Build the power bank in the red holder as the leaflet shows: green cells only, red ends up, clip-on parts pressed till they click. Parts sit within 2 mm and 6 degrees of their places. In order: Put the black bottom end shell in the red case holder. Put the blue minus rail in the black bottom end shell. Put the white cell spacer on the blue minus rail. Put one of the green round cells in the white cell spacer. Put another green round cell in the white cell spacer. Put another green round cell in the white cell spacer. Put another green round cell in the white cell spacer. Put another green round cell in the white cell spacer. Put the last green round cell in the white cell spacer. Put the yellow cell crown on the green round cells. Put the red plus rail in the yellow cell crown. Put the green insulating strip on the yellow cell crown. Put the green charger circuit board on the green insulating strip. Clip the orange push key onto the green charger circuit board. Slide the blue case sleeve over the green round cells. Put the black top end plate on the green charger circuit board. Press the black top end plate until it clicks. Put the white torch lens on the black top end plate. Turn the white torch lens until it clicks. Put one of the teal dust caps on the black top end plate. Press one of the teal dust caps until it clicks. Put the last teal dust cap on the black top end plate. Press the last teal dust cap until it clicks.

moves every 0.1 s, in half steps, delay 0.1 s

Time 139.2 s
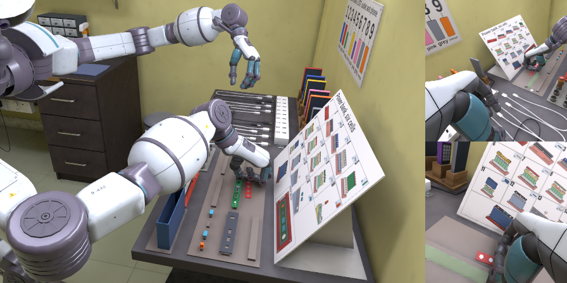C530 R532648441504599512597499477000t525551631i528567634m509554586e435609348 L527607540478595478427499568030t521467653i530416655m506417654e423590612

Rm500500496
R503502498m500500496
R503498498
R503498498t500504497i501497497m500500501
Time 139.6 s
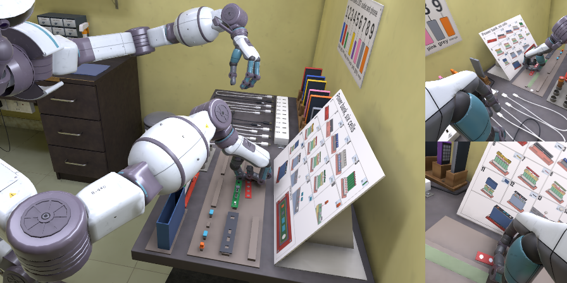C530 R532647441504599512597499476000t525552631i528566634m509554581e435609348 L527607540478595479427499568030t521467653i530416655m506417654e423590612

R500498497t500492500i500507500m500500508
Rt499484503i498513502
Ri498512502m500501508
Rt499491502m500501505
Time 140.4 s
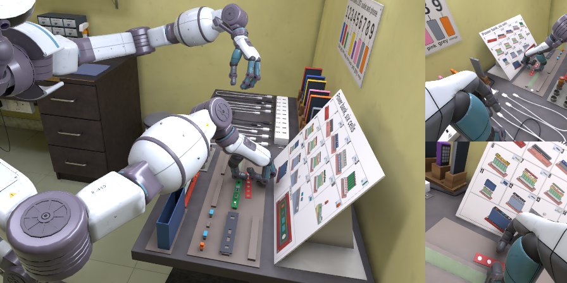C530 R532646441504599512597499477011t524537633i526580635m509555592e435608348 L527608540478595479427499568030t521467653i530416655m506417654e423590612

R500494500t500501500
Rt500502500i500499500
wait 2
R497508500500498500500
R494516502
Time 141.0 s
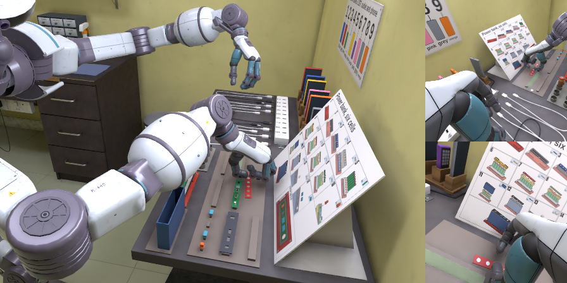C530 R532644441504599512597499477008t524538633i526579635m509555592e436607348 L527607540478595479427499568030t521467653i530416655m506417654e423590612

R496522501
R498520501
R500514497
R500512497t500499501
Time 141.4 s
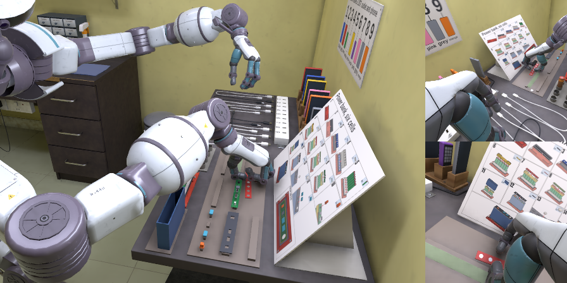C530 R531647441504599512597499478007t524539632i526579635m509555592e435609348 L527607540478595479427499568030t521467653i530416655m506417654e423590612

Rt499500501i500497500
Rt499502501i500495500
hold
Rt499502501i501495500
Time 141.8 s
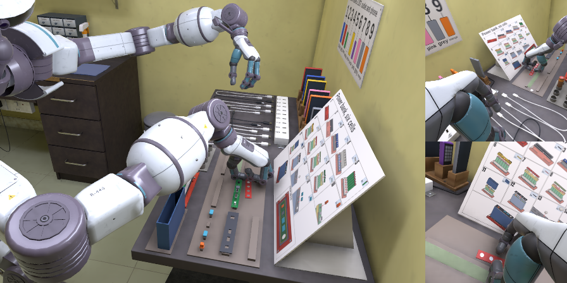C530 R531647441504599512597499478005t525540632i526576635m509555592e435609348 L527607540478595479427499568030t521467653i530416655m506417654e423590612

Rt499502501i501495500
Rt499502501i500495500
Rt499503501i500501500
Rt499503501
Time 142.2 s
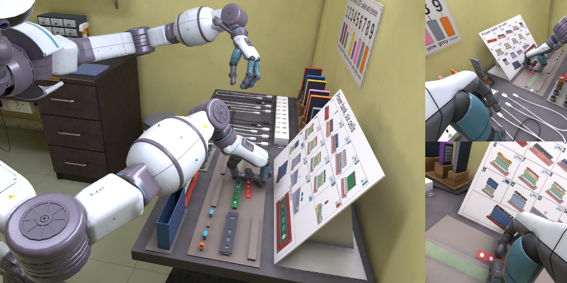C530 R531647441504599512597499477001t525542632i527572636m509555592e435609348 L527607540478595478427499568030t521467653i530416655m506417654e423590612

Rt499503501
Rt499503501
hold
Rt499502501
Rt499502501
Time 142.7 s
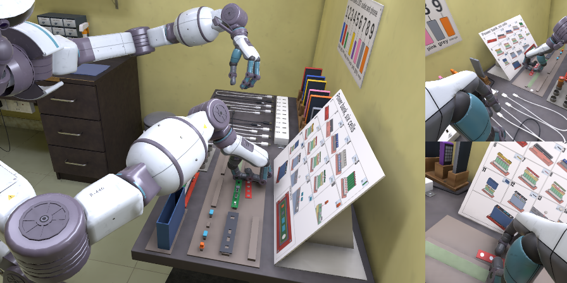C530 R531647441504599512597499478000t525547632i527573636m509555593e435609348 L527607540478595478427499568030t521467653i530416655m506417654e423590612

Rt499502501
Rt499502501
Rt499502501
Rt499502501
Rt499502501
Rt499502501
Rt499502499i500495498m500500499
Rt500506496i502490495m500499496
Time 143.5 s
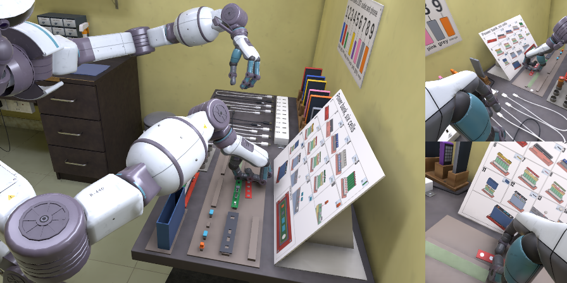C530 R531647441504599512597499478000t525551632i527573636m509555593e435609348 L527607540478595478427499568030t521467653i530416655m506417654e423590612

Rt501510494i503486493
Rm500500496
Rt501510496m500500496
Rm500500496
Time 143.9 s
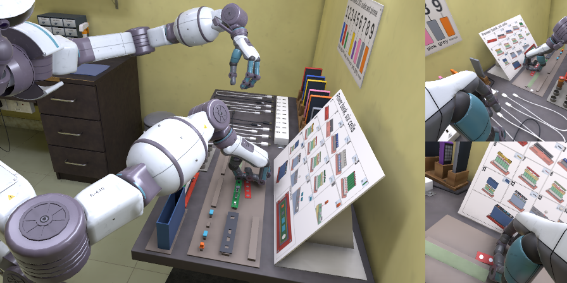C530 R531648441504599512597499477000t526552630i529567633m509554588e435610348 L527607540478595479427499568030t521467653i530416655m506417654e423590612

Rm500500496
Ri500491495m500500496
R503504498m500500496
R503500498m500500497e500490497
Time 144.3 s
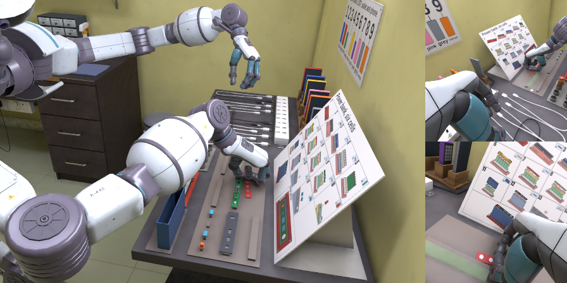C530 R531648441504599512597499477000t525553631i528567634m509554582e435610348 L527607540478595478427499568030t521467653i530416655m506417654e423590612

R505498497t501508496i502492496m500500499e500490497
R502498496t499499499i500500498m500500505
Rt499489503i499508501m500499509
Rt499485504i498511502m500499509
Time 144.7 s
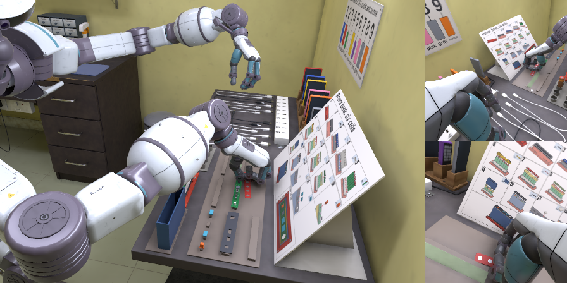C530 R531647441504599512597499477000t525552631i528568633m509554584e435608347 L527607540478595479427499568030t521467653i530416655m506417654e423590612

Rt499485503m499501507
R500502500t499488502
Rt499491501i500501500m500501502
hold
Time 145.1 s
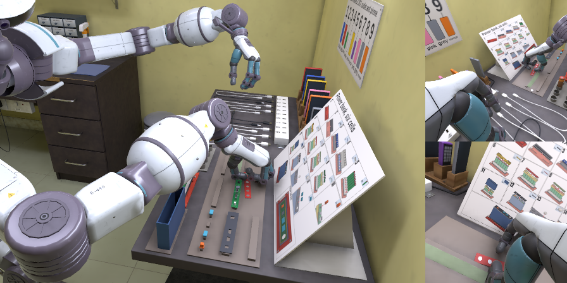C530 R531647441504599512597499477008t525538633i526578636m508554592e435608347 L527607540478595478427499568030t521467653i530416655m506417654e423590612

R499496498t498495501
R499484498t498497501
R500482500
R500488500t500503500
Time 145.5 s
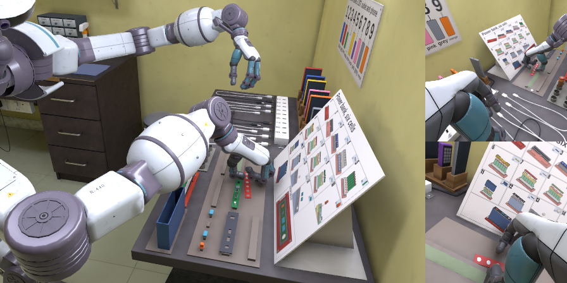C530 R531645441504599512597499477013t524533634i526578635m509554593e435608347 L527608540478595479427499568030t521467653i530416655m506417654e423590612

Rt500504500
Rt501504499
hold
R498504501
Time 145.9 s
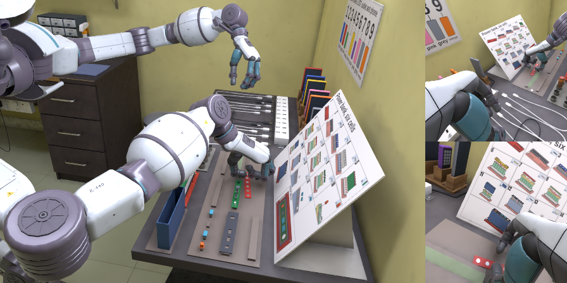C530 R531644441504599512597499477009t524537633i526578635m509554593e435607347 L527607540478595479427499568030t521467653i530416655m506417654e423590612

R496512501500498500500t500501500
R496520501
R497522500
R498516501
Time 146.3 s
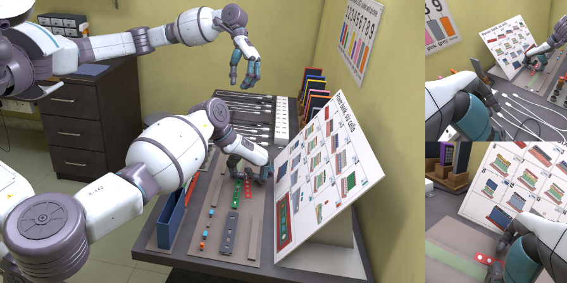C530 R531647441504599512598499478008t525538633i526578635m509554593e435608347 L527607540478595479427499568030t521467653i530416655m506417654e423590612

hold
R502512499t499501502i500496500
Rt499502502i501495500
Ri501495500
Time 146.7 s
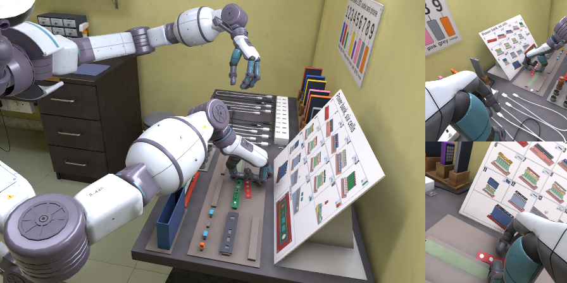C530 R530647442504599512598499478005t525540632i526576636m509554593e435609347 L527607540478595478427499568030t521467653i530416655m506417654e423590612

Rt499502501i501495500
Rt499502501i500495500
Rt499503501i500495500
Ri500500499
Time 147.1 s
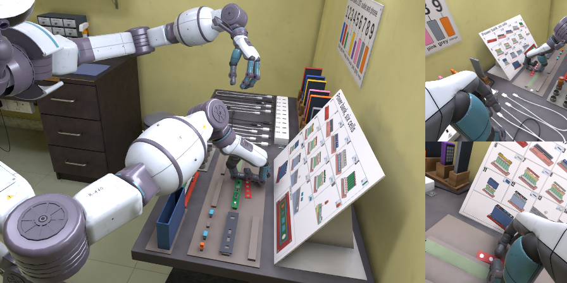C530 R530647442504599512598499478000t525542632i527571636m509554593e435609347 L527607540478595478427499568030t521467653i530416655m506417654e423590612

Rt499503501
Rt499503501
Rt499503501
hold
Rt499503501
hold
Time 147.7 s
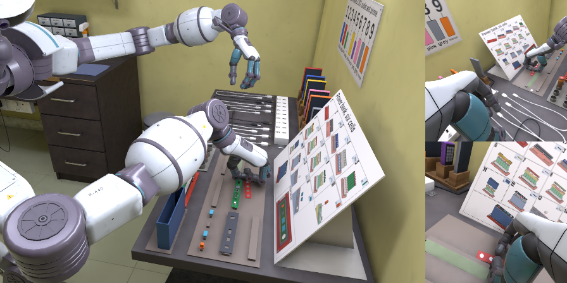C530 R530647442504599512598499478000t526547632i527572635m509554593e435609347 L527607540478595478427499568030t521467653i530416655m506417654e423590612

hold
Rt499502501
hold
Rt499502501
Rt499500500i500497499
Rt499504497i501493496m500500497
Rt500509495i502488494m500499496
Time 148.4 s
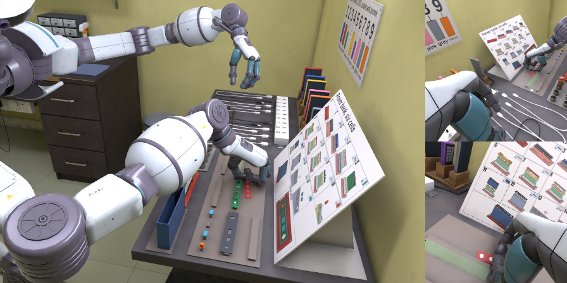C530 R530647441504599512598499478000t526550632i527571635m509554592e435609347 L527607540478595478427499568030t521467653i530416655m506417654e423590612

Rt500510495i502489494m500500496
Ri502491496m500500496
Rm500500496
Rt501509496i502491495m500500496
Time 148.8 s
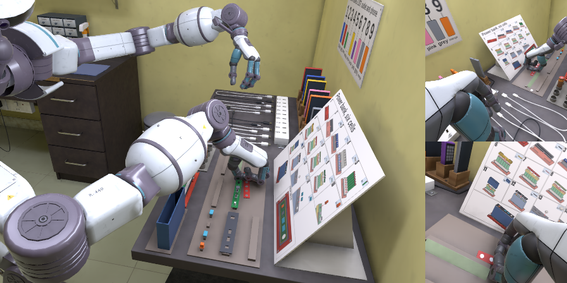C530 R530648442504599512598499478000t526552630i528567633m509554587e435609347 L527607540478595478427499568030t521467653i530416655m506417654e423590612

Rt500510496i501491495m500500496
R502504496m500500496
R502500496m500500496
R502498496t501508497i502492496m500500499
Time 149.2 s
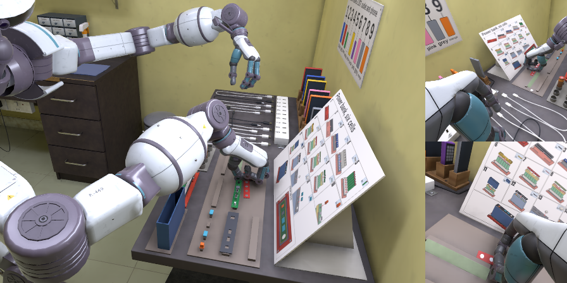C530 R530648442504599512598499478000t525552631i528567634m509554581e435609347 L527607540478595478427499568030t521467653i530416655m506417654e423590612

R502498496t499499499i500500498m500500505
Rt499489502i499508501m500499509
Rt499485503i498511501m500499509
Rt499485504m500501507
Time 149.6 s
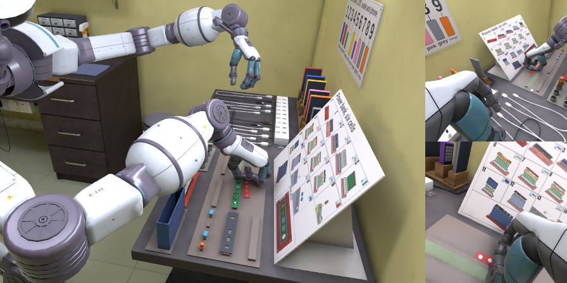C530 R531647441504599512598499478000t525548631i527572634m509553588e435609347 L527607540478595479427499568030t521467653i530416655m506417654e423590612

Rt498488502
Rt498491502
Rt498493501
R499496498
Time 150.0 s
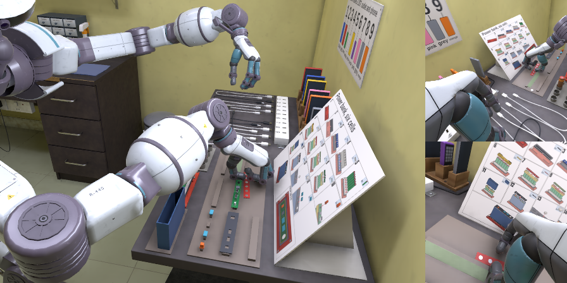C530 R531647441504599512598499478009t525537633i526578635m509554593e435609347 L527607540478595478427499568030t521467653i530416655m506417654e423590612

R499486498t498496501
R499482498t498498500
R500488500t499502500
Rt501504500
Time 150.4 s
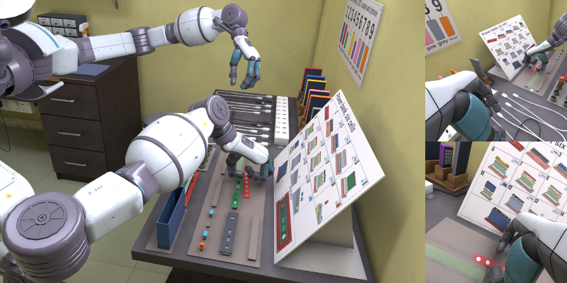C530 R530644441504599512598499478013t523533633i526578635m509555593e435608347 L527607540478595479427499568030t521467653i530416655m506417654e423590612

Rt501504500
hold
R497502502
R495506506500504500500t500501500e501498502
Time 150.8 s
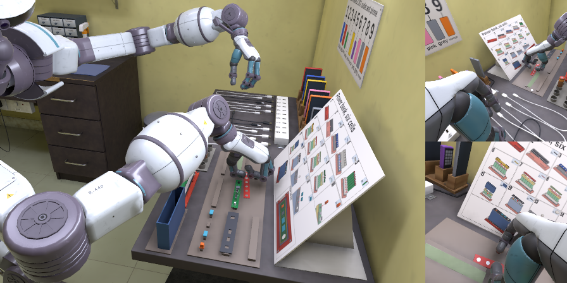C530 R531644441504599512598499478009t524537633i526578635m509555593e435608347 L527607540478595479427499568030t521467653i530416655m506417654e423590612

R493512507502506499500e500504503
R496518505e498508501
R498520501
hold
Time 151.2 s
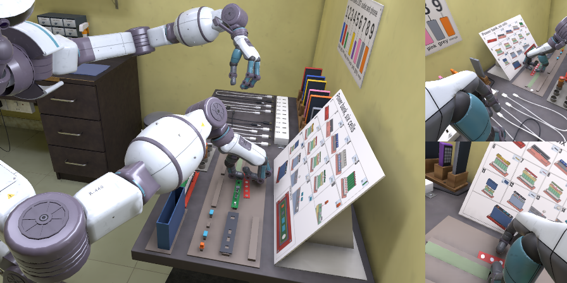C530 R529647442505599512597498476008t524538633i526578635m509555593e435609347 L527608540478595479427499568030t521467653i530416655m506417654e423590612

hold
Ri500499500
Rt500504500i500496500
hold
Ri500495500
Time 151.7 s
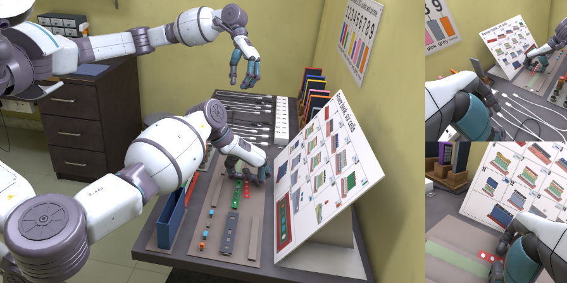C530 R529648442505599513597498476007t524539633i526577635m509555593e435609347 L527607540478595479427499568030t521467653i530416655m506417654e423590612

Rt500503500i500495500
Ri500495500
Rt501501499i501498498
Rt501507496i501493495m500500497
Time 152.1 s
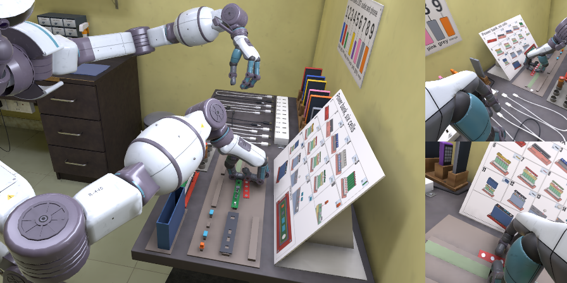C530 R529647442505599513597498476003t524540633i527573636m509555593e435609347 L527607540478595479427499568030t521467653i530416655m506417654e423590612

Rt502513494i502489493m500499496
Rt502514494i503488494m500500496
Rt502515494i503487494m500500496
Ri502486493m500500496
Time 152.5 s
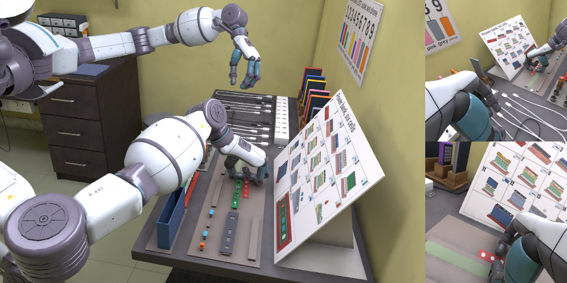C530 R529648442505599513597498476003t524540633i527573635m509554589e435609347 L527607540478595479427499568030t521467653i530416655m506417654e423590612

Rm500500496
Ri502486492m500500496
hold
R500502500m500500496
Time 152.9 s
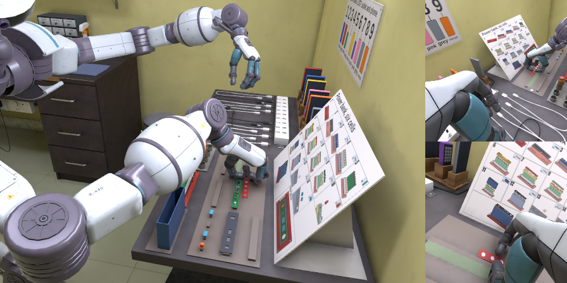C530 R529647442505599513597498476003t524541633i527573636m509554584e435609347 L527607540478595479427499568030t521467653i530416655m506417654e423590612

R502488499
R502474499
R500460500t502516493m500501498
R496458501
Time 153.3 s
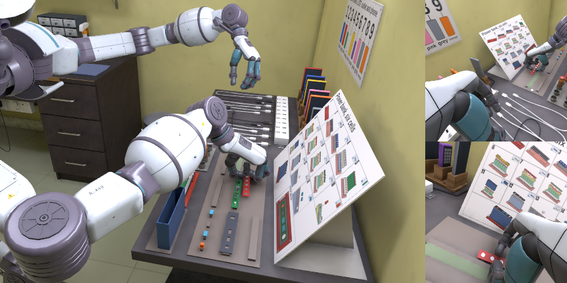C530 R530645442505599513597498476003t523541633i527572636m509554580e435608347 L527608540478595479427499568030t521467653i530416655m506417654e423590612

R493460500e504474499
R490464500
R486462498
R481466497500500503500
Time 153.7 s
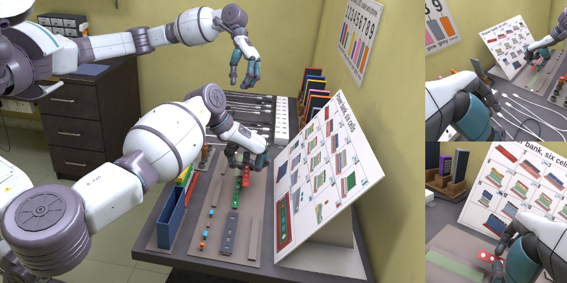C530 R528636442505599513597498476003t523541634i527572636m509555578e436603347 L527607540478595478427499568030t521467653i530416655m506417654e423590612

R474466498
R464466498500500500500
R442466494499502498500e485482471
R420464490499502498500e478480462
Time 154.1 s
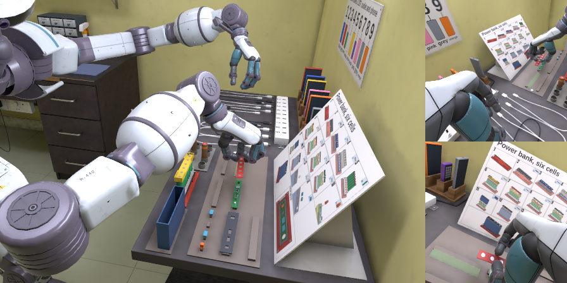C530 R523629442505599513597499476003t523541634i527572636m509555578e435601345 L527608540478595478427499568030t521467653i530416655m506417654e423590612

R404464489499502498500e474484459
R397468489499502498500e473490461
R398470490e474488467
R405474490498502501500e479488473
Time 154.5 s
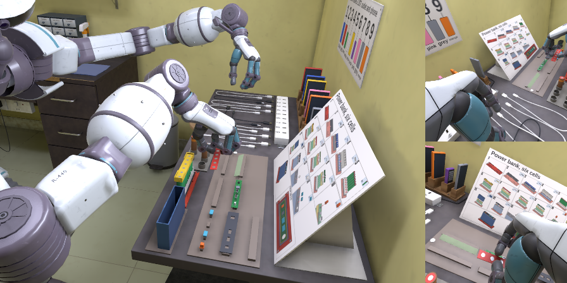C530 R504622439508599512596495474003t523541634i527572636m509555578e429598336 L527607540478595478427499568030t521467653i530416655m506417654e423590612

R423490490498502501500e482494478
R442512494
R469528497t503516492
R487532499
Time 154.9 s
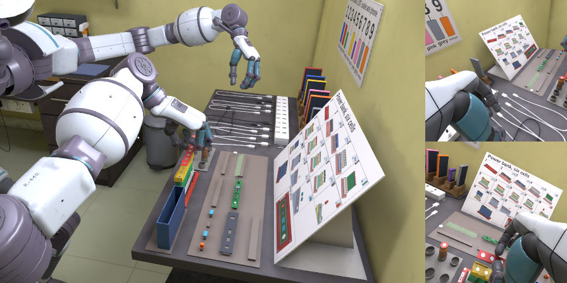C530 R487620437509599511596494473003t523541634i527572636m509555578e425597331 L527607540478595478427499568030t521467653i530416655m506417654e423590612

R496524501
hold
hold
hold
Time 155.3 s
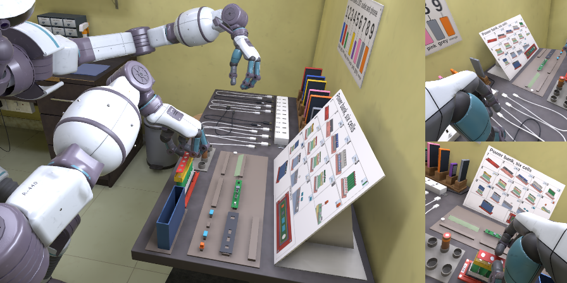C530 R485624437508599511596495473003t523541634i527572636m509555578e424600330 L527607540478595479427499568030t521467653i530416655m506417654e423590612

R502506499501502502500
R502512499501504504500
R502514499501504504500
R500512500
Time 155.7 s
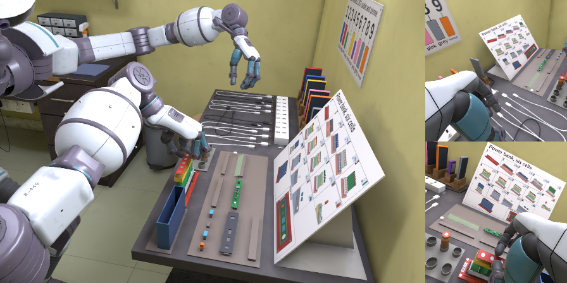C530 R486626437506599511596497471003t523541634i527572636m509555578e424601331 L527607540478595479427499568030t521467653i530416655m506417654e423590612

R500508500501502502500
hold
R500500500
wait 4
R500504500
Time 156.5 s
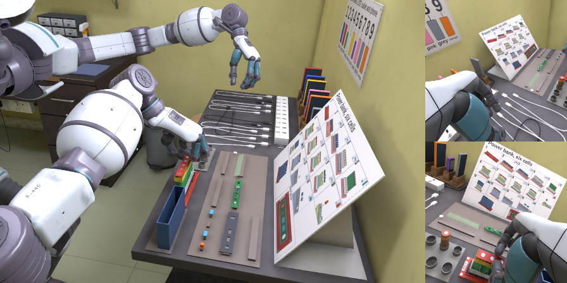C530 R485627437506599512595498470003t523541634i527572636m509555578e424602331 L527607540478595479427499568030t521467653i530416655m506417654e423590612

R500508500
hold
hold
hold
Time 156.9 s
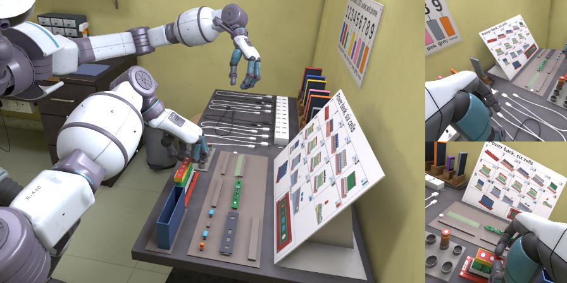C530 R485628437506599512595498470003t523541634i527572636m509555578e424602331 L527607540478595479427499568030t521467653i530416655m506417654e423590612

hold
Rt503512494i502490495
Rt501504498i500496498
R500498500t500499500i499500500
Ri500501500
Rt500499500i500502500
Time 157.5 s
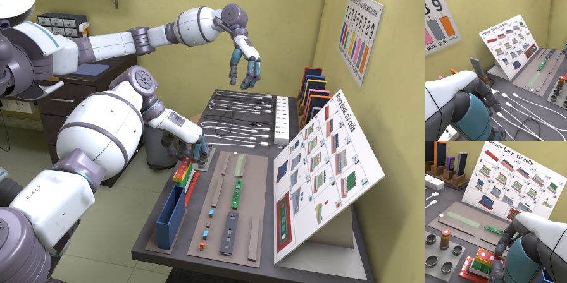C530 R486628437506599512595498470003t524540634i527572636m509555578e424602331 L527607540478595479427499568030t521467653i530416655m506417654e423590612

Rt500498500i500502500m500500501
Rt500496500i499505500m500499507
Rt500498500m500498509
Rm500499509
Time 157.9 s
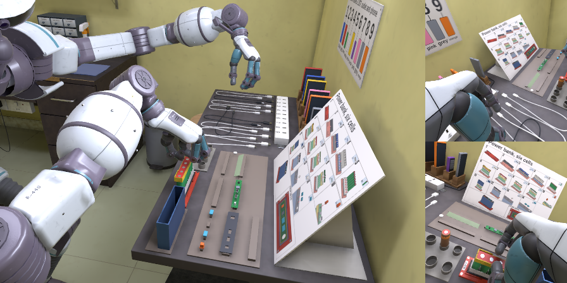C530 R485628437506599512595498470007t524538634i527575636m509555581e424602331 L527607540478595479427499568030t521467653i530416655m506417654e423590612

R502494499t501501499m500500507
R504476502e506480501
R516464509t500504500i500497500m500501503
R543476526499500498500t500501500i500498499
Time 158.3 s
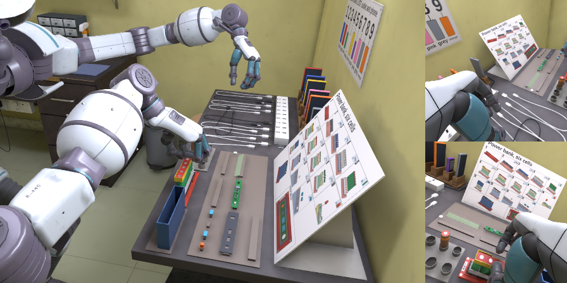C530 R486626437506599512595498470008t524538633i526578636m509554591e425601331 L527608540478595479427499568030t521467653i530416655m506417654e423590612

R570496541t500505498i501495497m500500499
R584516551499498498500t500501500i500498500m500500501e544504560
R588526553t500499500i500500501e541504559
R590528552499498496500t501504499i501496499m500500499e539506560
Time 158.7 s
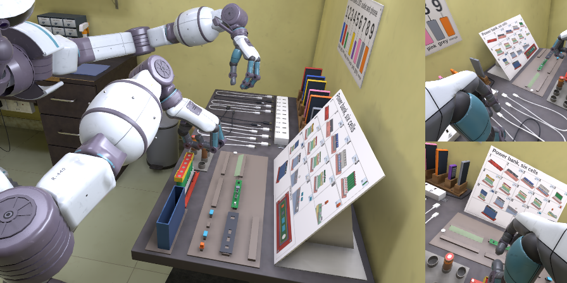C530 R498624445506599511596498471002t524542632i527574634m509554592e432599340 L527607540478595479427499568030t521467653i530416655m506417654e423590612

R587530552t500501500i500499500m499500500e537512564
R583534549500500493500t500502500i500498500e532514560
R574540543t500506498i501494498m500500498e526518555
R554552533t500500501i500501501m500500501e515522536
